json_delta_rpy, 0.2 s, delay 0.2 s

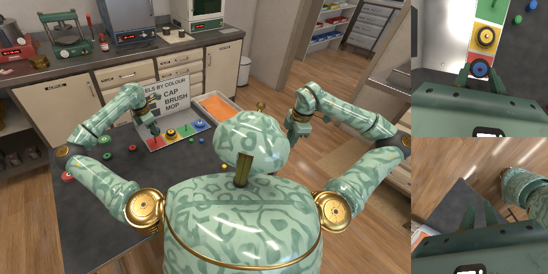R 442 -254 129, 0 0 -100, -100 0 0, 22. L 558 303 84, 13 -21 -97, -84 -54 1, 41. Base. Camera -129 101 691, 73 -3 -68, -2 -100 2

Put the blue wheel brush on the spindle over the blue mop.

{"left": {"position": {"x": 23.3, "y": -37.1, "z": -0.4}, "grip": 0.33}}
